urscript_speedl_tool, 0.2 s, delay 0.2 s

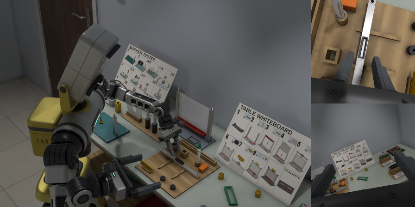R -8 830 890, 88 7 47, 46 9 -88, 110. L 120 1241 1474, 33 88 -36, -74 0 -67, 34. Base. Camera 1310, 1 55 83, 100 -2 0

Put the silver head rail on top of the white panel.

speedl(in_tool([0.000, 0.000, 0.000, 0.00, 0.00, 0.00]), a=5) # right
rq_move(0) # right
speedl(in_tool([0.004, 0.004, 0.107, 0.00, 0.00, 0.00]), a=5) # left
rq_move(176) # left
set_base([0.000, 0.000, 0.00])
